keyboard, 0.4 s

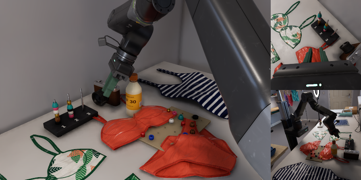R -101 381 761, -49 86 -11, -23 0 97, 25. Base. Camera 526, -1 45 90, 100 1 0

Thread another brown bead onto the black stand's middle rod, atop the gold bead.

> d93 r1 s20 q6
